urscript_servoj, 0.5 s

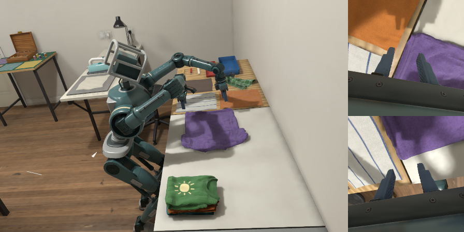R joints 120 -6 -104 94 -61 60 -78, 324 160 95, 0 22 -97, -16 -96 -22, 44. L joints 112 30 -115 72 107 -77 -133, 590 206 91, 14 0 -99, 17 -99 3, 44. Torso joints 253. Base. Camera 475 -1387 950, -13 85 -51, 99 6 -14
servoj([2.0904, -0.1065, -1.8095, 1.6479, -1.0683, 1.0480, -1.3657]) # right
rq_move(153) # right
servoj([1.9506, 0.5309, -2.0046, 1.2637, 1.8695, -1.3417, -2.3180]) # left
rq_move(153) # left
set_torso([0.253])
set_base([0.000, 0.000, 0.0000])

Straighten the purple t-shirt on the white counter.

servoj([2.0993, -0.0958, -1.8037, 1.6534, -1.0562, 1.0629, -1.3545]) # right
servoj([1.9599, 0.5351, -2.0025, 1.2745, 1.8691, -1.3498, -2.2943]) # left
